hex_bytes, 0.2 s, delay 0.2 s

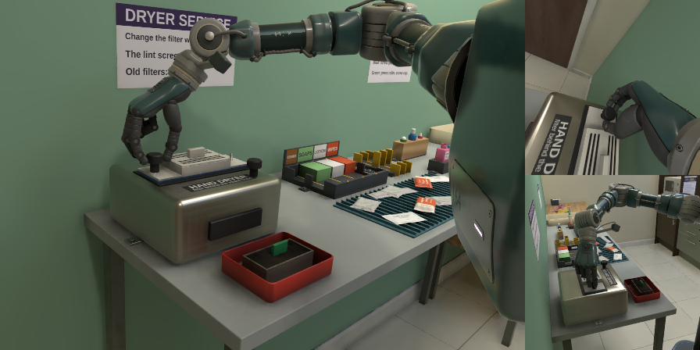R -175 215 754, 2 100 0, -89 2 -46, 25, tips 15 25 124, 24 67 125, 6 64 125, -10 43 56, -22 42 51. Base. Camera 372, 2 30 95, 100 -8 0

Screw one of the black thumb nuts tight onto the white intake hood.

80680D80A8128152EB9A08008008008008008008007DF7FF8027FE8308047EF83E800800800
